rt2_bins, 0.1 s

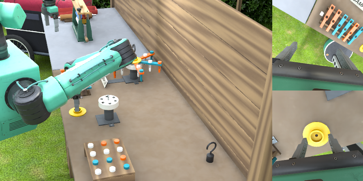R 408 92 40, 0 -1 -100, -50 -87 1, 58. L 498 519 310, 0 0 -100, 0 -100 0, 110. Base. Camera -304 -1392 1038, 51 71 -49, 81 -58 1

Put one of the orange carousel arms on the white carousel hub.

0 128 128 124 128 128 128 121 128 128 128 128 128 128 0 128 128 128
